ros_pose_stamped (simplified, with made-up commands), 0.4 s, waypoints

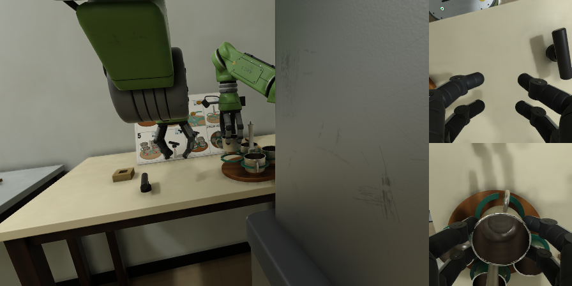R 473 -13 918, 0 0 -100, 100 -7 0, 48, tips 19 -31 146, 18 33 146, -18 32 146, -18 -33 146. L 436 172 904, 0 -1 -100, 27 96 -1, 38, tips 18 27 147, 18 -27 147, -18 -27 147, -18 27 147. Base. Camera -164 175 1080, 95 -19 -26, -22 -97 -8
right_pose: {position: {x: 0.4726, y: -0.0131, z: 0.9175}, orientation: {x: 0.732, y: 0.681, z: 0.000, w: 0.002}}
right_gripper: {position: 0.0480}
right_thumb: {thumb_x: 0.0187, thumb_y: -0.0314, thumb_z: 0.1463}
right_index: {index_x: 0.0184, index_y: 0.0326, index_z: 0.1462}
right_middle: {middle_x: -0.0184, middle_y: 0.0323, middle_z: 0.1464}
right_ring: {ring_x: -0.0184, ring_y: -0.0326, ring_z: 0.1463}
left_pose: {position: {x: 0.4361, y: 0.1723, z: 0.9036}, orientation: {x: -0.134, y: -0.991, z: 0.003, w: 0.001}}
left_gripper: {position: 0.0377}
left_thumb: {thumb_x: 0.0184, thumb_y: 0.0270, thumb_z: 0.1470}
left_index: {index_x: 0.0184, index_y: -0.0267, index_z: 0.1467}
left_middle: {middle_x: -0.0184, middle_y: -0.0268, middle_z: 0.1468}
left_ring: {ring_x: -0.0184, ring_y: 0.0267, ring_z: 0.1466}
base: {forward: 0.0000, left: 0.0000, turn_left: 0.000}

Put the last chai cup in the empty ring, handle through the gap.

right_pose: {position: {x: 0.4721, y: -0.0124, z: 0.9129}, orientation: {x: 0.732, y: 0.681, z: 0.001, w: 0.001}}
right_gripper: {position: 0.0334}
right_thumb: {thumb_x: 0.0183, thumb_y: -0.0201, thumb_z: 0.1437}
right_index: {index_x: 0.0184, index_y: 0.0162, index_z: 0.1418}
right_middle: {middle_x: -0.0184, middle_y: 0.0152, middle_z: 0.1421}
right_ring: {ring_x: -0.0184, ring_y: -0.0159, ring_z: 0.1420}
left_pose: {position: {x: 0.4352, y: 0.1726, z: 0.9041}, orientation: {x: -0.134, y: -0.991, z: 0.002, w: 0.000}}
left_gripper: {position: 0.0376}
left_thumb: {thumb_x: 0.0184, thumb_y: 0.0272, thumb_z: 0.1470}
left_index: {index_x: 0.0184, index_y: -0.0273, index_z: 0.1466}
left_middle: {middle_x: -0.0184, middle_y: -0.0266, middle_z: 0.1465}
left_ring: {ring_x: -0.0184, ring_y: 0.0267, ring_z: 0.1468}
base: {forward: -0.0001, left: 0.0002, turn_left: 0.000}
